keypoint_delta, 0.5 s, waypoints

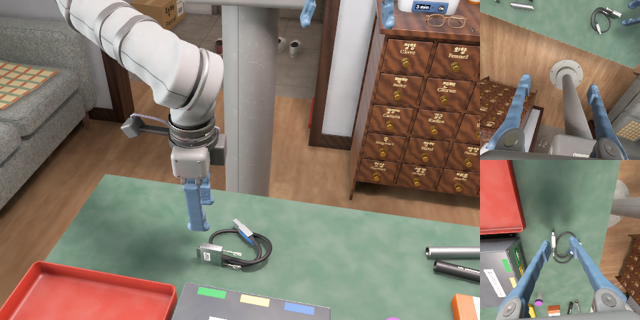R -63 508 511, 1 100 7, 8 -7 99, 40. L 182 271 729, 0 100 0, -100 0 5, 124. Camera 621, 0 62 78, 100 0 0

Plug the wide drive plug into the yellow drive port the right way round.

R509517486493500501510500498 L500500500500500500500500500
